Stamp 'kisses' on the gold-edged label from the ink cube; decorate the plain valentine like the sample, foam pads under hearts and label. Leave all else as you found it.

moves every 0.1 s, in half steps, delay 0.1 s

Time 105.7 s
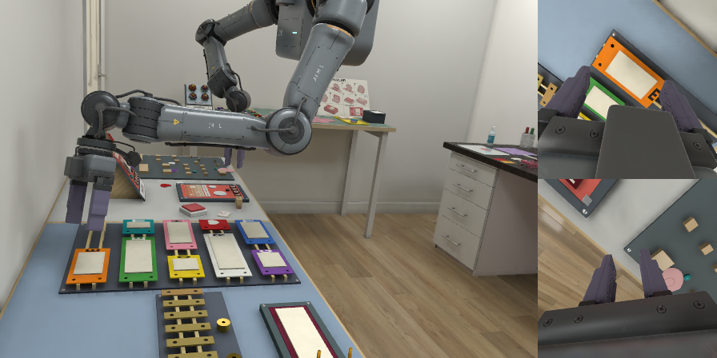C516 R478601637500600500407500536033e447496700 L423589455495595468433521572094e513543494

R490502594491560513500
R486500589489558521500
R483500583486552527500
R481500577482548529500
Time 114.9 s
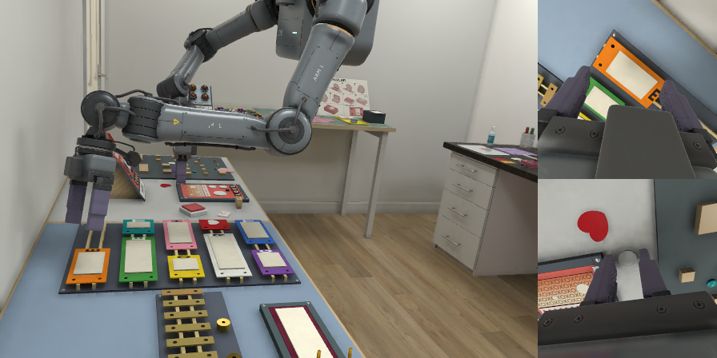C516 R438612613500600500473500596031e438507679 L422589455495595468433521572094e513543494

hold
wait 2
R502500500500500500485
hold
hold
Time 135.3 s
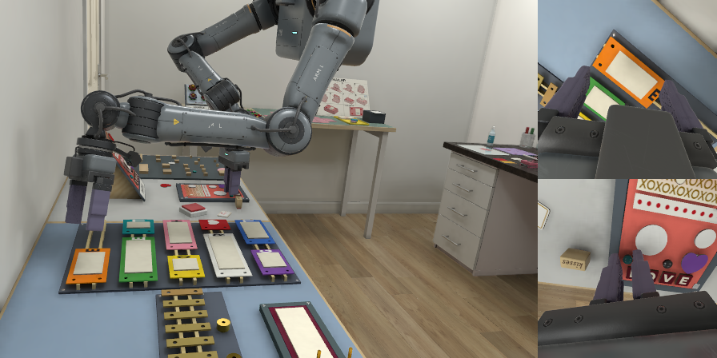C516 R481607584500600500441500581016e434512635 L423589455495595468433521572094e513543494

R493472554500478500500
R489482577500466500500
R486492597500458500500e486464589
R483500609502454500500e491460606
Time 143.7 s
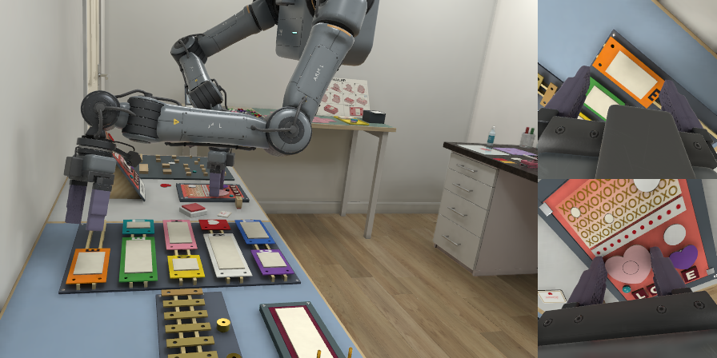C516 R470610588500600500507500600058e434513647 L422589455495595468433521572094e513543494

hold
R500494500
R500484500
R496474504
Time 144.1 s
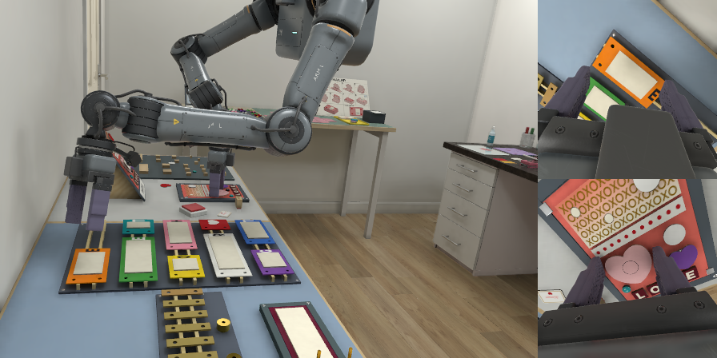C516 R470610588500600500507500600064e434513647 L422589455495595468433521572094e513543494

R487466509500502500500
R471466520500504500500
R452474533500506500500
R435484548500506500500
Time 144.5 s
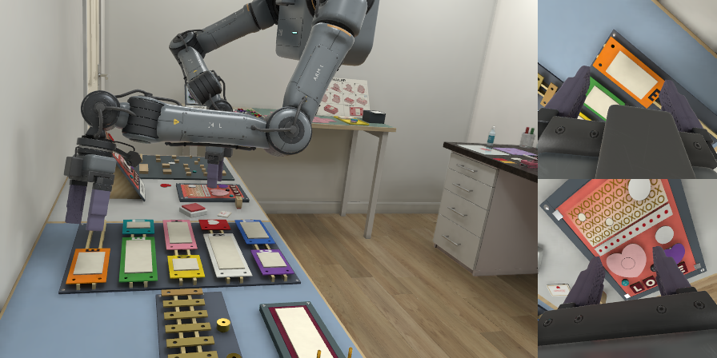C516 R467603590500600500509500600064e432509650 L423589454495595468433521572094e513543494

R418494557500508500500
R412500562500510500500e501460578
R410500564500510500500
R410500564500510500500
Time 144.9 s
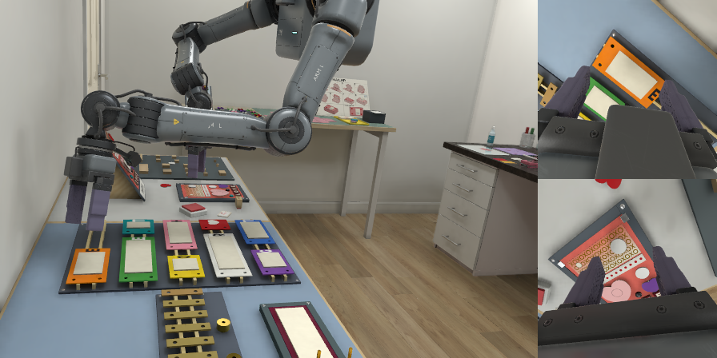C516 R450601602500600500515500599064e431501667 L422589455495595468433521572094e513543494

R410500562500510500500
R410500562500510500500
R410500562500510500500
R410500564500510500500
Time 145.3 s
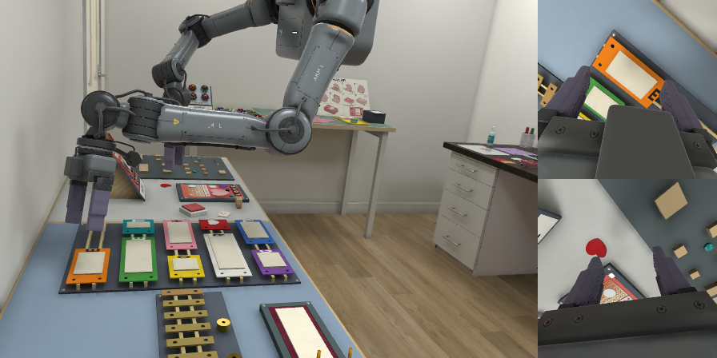C516 R430601616500600500522500598064e434495680 L422589455495595468433521572094e513543494

R410500564500510502500
R408498562500510502500e503480516
R410498562500510500500e499482508
R416504559500510500500e498494500
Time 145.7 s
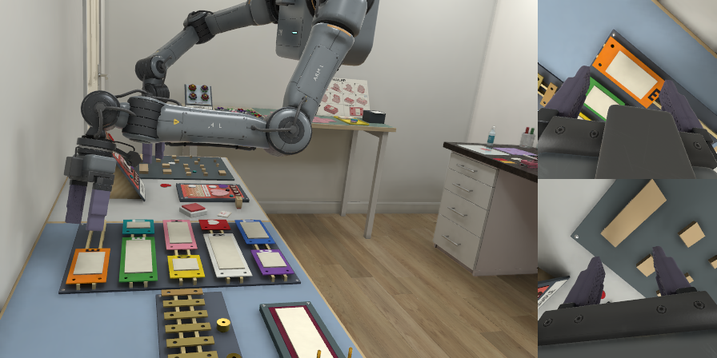C516 R412601629500600500529500596064e435490686 L422589455495595468433521572094e513543494

R429510549500508500500e496500494
R448514537500506502500
R466512524
R483508513502502500500
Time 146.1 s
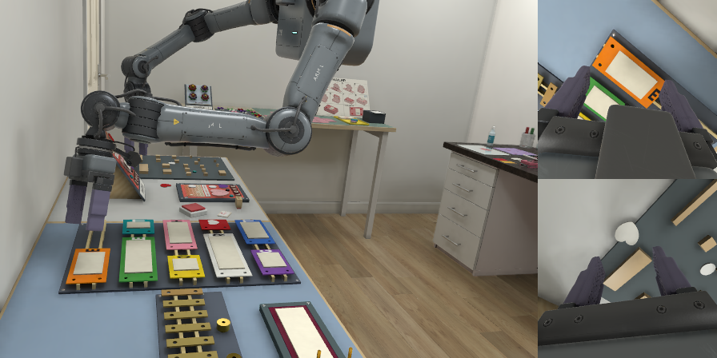C516 R393602641500600500536500593064e435490685 L422589455495595468433521572094e513543494

hold
R498500500
hold
hold
R500500500500500500480
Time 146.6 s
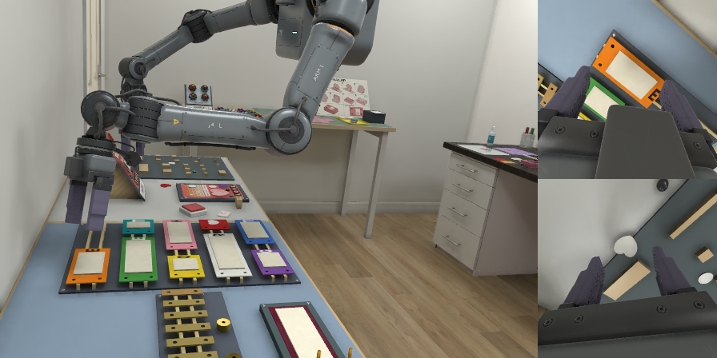C516 R391603643500600501537500593064e434490684 L422589455495595468433521572094e513543494

hold
hold
hold
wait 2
R500508500
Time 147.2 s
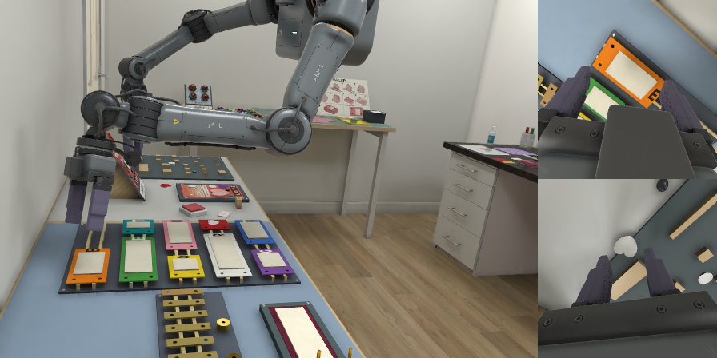C516 R391603643500600501537499593044e434490684 L422589455495595468433521572094e513543494

R500520498
R500530498
R500532500
R500528500
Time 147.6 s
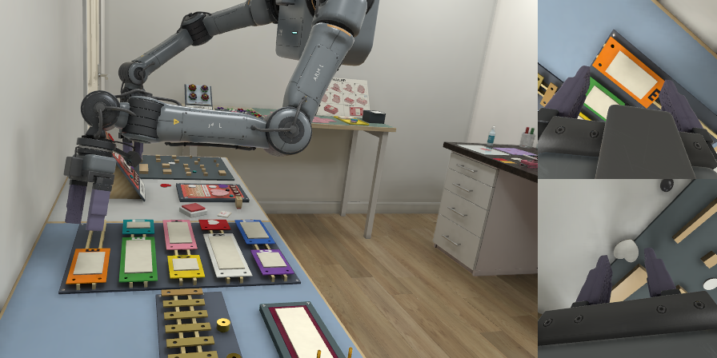C516 R391608643500600501536499593044e434493682 L422589455495595468433521572094e513543494

R500518500
R500510500
hold
hold
